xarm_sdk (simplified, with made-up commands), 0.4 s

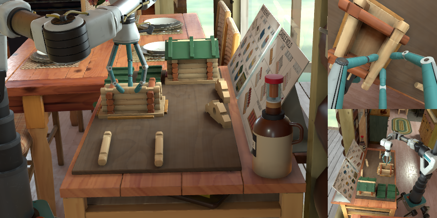R 384 -313 100, 0 0 -100, -43 -91 0, 31, tips 0 -16 202, 21 13 200, -21 14 200. Base. Camera -116 -1828 620, 35 87 -35, 92 -39 -4
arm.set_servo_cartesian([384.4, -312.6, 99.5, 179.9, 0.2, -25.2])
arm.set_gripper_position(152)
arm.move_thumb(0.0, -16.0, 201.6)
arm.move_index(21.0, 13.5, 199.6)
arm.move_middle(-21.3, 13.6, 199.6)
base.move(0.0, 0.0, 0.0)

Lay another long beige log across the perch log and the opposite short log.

arm.set_servo_cartesian([384.4, -312.8, 109.1, 179.9, 0.3, -25.4])
arm.set_gripper_position(177)
arm.move_thumb(0.0, -19.1, 201.8)
arm.move_index(23.5, 13.5, 199.6)
arm.move_middle(-24.0, 14.6, 199.6)
base.move(-0.1, 0.0, 0.0)
